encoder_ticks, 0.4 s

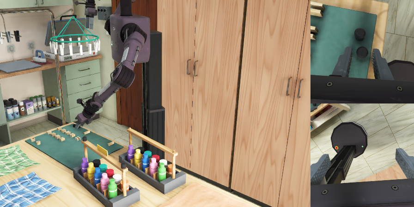R joints 46 142 13 140 -82 74 133, 223 -284 565, 12 6 -99, 2 -100 -6, 110. L joints 42 50 -100 101 -5 -17 -128, 390 65 24, 34 -54 -77, -85 -53 0, 33. Torso joints 924. Base. Camera 636 1920 827, -35 -87 -34, -93 37 0
2572,3665,2192,3640,1117,2886,3559,110,2527,2612,913,3192,1986,1860,592,33,924,0,0,2048

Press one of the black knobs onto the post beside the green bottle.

2572,3665,2192,3640,1117,2886,3559,110,2527,2612,913,3192,1985,1860,592,3,924,0,0,2048
